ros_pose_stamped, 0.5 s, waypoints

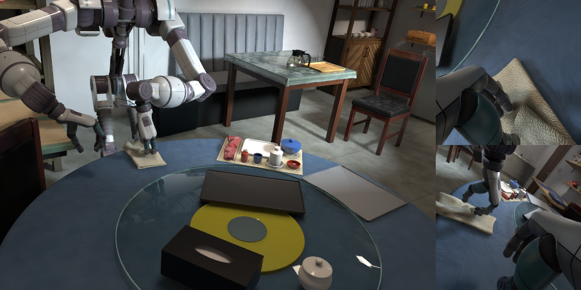R 742 -350 140, 3 14 -99, 20 97 15, 36, tips 21 30 153, 30 86 154, 6 86 154. L 625 -84 47, -42 16 -89, -91 -9 41, 42, tips 21 -27 153, 30 -89 154, 6 -89 154. Base. Camera 2048 -608 794, -76 48 -43, 49 86 9
right_pose: {position: {x: 0.7422, y: -0.3499, z: 0.1397}, orientation: {x: 0.102, y: 0.992, z: 0.073, w: 0.006}}
right_gripper: {position: 0.0357}
right_thumb: {thumb_x: 0.0207, thumb_y: 0.0301, thumb_z: 0.1530}
right_index: {index_x: 0.0301, index_y: 0.0864, index_z: 0.1542}
right_middle: {middle_x: 0.0059, middle_y: 0.0860, middle_z: 0.1541}
left_pose: {position: {x: 0.6248, y: -0.0844, z: 0.0466}, orientation: {x: 0.708, y: -0.668, z: -0.212, w: 0.087}}
left_gripper: {position: 0.0422}
left_thumb: {thumb_x: 0.0208, thumb_y: -0.0267, thumb_z: 0.1528}
left_index: {index_x: 0.0298, index_y: -0.0892, index_z: 0.1543}
left_middle: {middle_x: 0.0057, middle_y: -0.0895, middle_z: 0.1544}
base: {forward: 0.0000, left: 0.0000, turn_left: 0.000}

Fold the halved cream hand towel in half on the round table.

right_pose: {position: {x: 0.7421, y: -0.3500, z: 0.1398}, orientation: {x: 0.102, y: 0.992, z: 0.073, w: 0.006}}
right_gripper: {position: 0.0360}
right_thumb: {thumb_x: 0.0209, thumb_y: 0.0298, thumb_z: 0.1530}
right_middle: {middle_x: 0.0059, middle_y: 0.0862, middle_z: 0.1542}
left_pose: {position: {x: 0.6183, y: -0.0882, z: 0.0453}, orientation: {x: 0.666, y: -0.709, z: -0.221, w: 0.068}}
left_thumb: {thumb_x: 0.0209, thumb_y: -0.0272, thumb_z: 0.1529}
left_index: {index_x: 0.0297, index_y: -0.0885, index_z: 0.1543}
left_middle: {middle_x: 0.0057, middle_y: -0.0887, middle_z: 0.1543}
base: {forward: 0.0001, left: 0.0002, turn_left: 0.000}
